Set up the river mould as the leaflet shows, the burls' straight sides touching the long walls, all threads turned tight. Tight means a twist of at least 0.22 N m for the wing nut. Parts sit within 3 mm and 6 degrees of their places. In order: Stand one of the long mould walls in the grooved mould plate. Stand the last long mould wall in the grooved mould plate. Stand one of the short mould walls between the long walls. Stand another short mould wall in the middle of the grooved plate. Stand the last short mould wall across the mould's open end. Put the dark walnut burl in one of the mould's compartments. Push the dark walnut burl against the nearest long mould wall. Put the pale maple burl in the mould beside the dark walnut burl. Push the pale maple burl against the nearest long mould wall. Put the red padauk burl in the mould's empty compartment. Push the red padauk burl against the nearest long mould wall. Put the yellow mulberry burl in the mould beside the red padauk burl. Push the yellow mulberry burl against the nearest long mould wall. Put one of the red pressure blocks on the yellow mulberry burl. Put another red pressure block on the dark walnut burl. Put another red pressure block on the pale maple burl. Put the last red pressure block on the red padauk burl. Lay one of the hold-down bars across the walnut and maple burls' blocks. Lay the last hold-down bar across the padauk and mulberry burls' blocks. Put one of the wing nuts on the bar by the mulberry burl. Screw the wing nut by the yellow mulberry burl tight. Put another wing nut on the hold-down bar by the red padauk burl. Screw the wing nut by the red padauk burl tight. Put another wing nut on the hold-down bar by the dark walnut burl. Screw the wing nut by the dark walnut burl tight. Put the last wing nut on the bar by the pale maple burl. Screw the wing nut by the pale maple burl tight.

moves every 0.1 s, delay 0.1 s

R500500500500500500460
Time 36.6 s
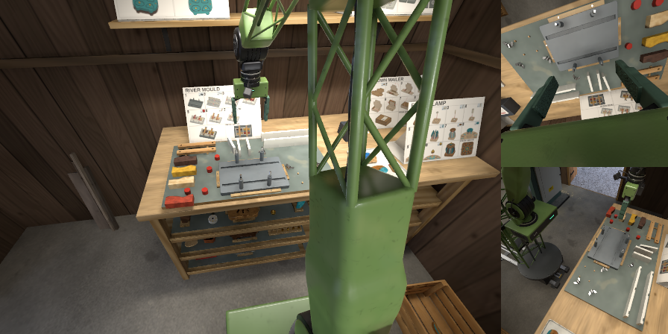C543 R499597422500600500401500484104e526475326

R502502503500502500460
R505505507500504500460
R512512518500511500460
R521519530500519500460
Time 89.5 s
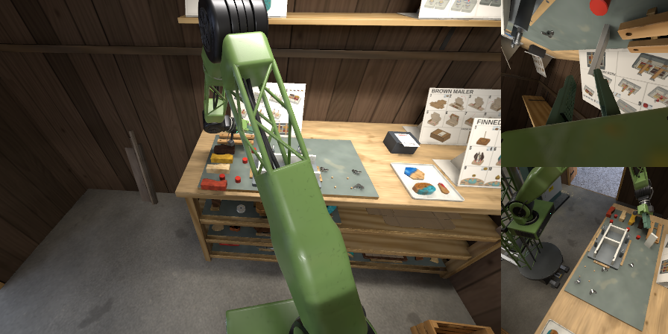C543 R508640472575548546434547558031e490518380

R502500506523491511500
R503500505522491512500
R501505504518492512500
R501510503514493511500
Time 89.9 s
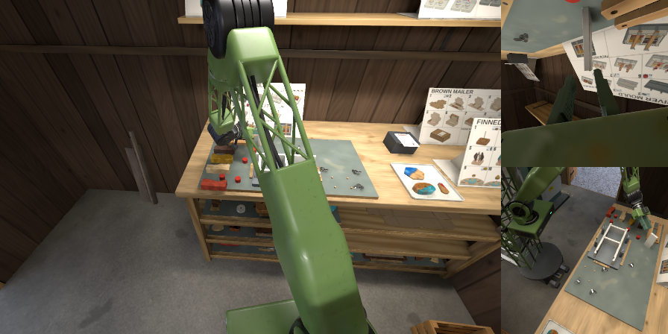C542 R509640474561538569422516560031e493515379

R500516502508496506500
R499520501
R500514500
hold
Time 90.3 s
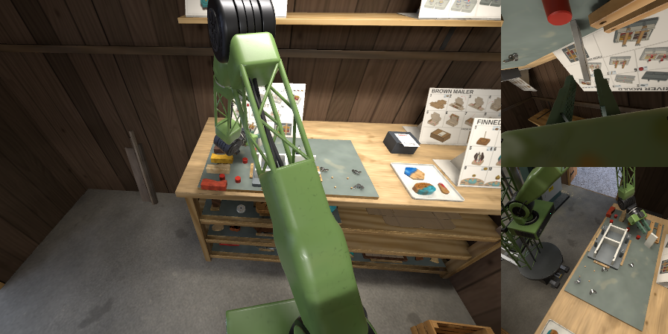C543 R509647475553534578417500556031e494519383

hold
hold
R503502506500502501500
R507505512500504501500
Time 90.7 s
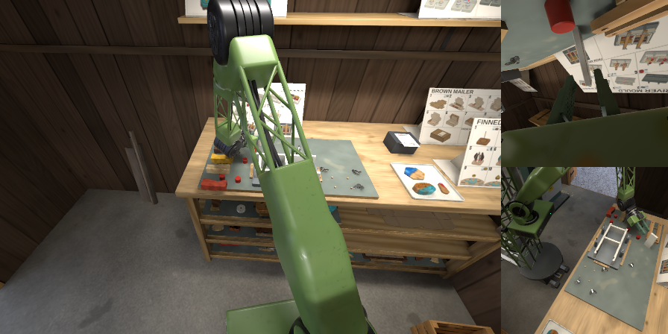C543 R509648475553534578417500556031e493520384

R510507515
R511506514
R511505515
R510507514
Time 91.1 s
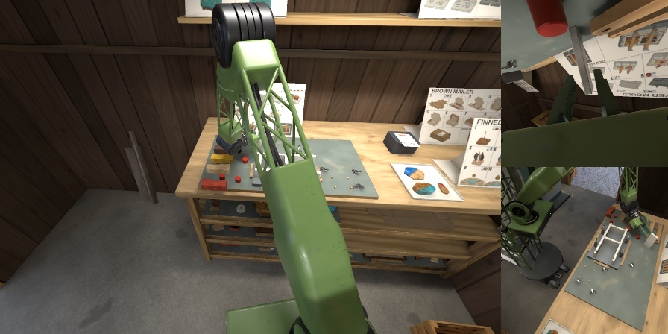C543 R513650481555534576419499559031e495523387

R508506510
R505502506500501500500
R501500502
R500500500500500500468
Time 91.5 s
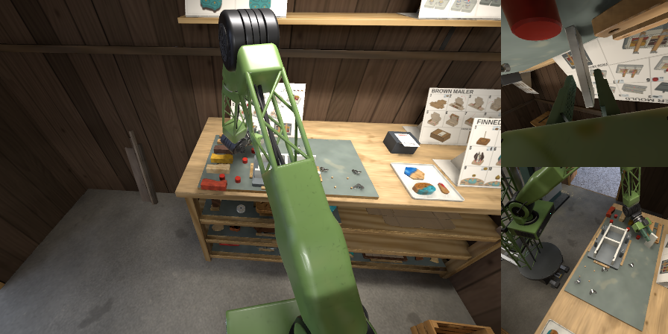C543 R516652485556535575420500560031e498526391

hold
R500500500
hold
hold
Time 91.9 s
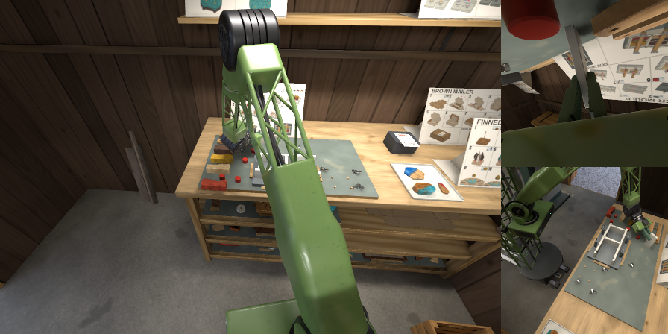C543 R516652485556534575420500560011e498526391

hold
hold
R500496500
R502489498498501499500
R510476491493505495500
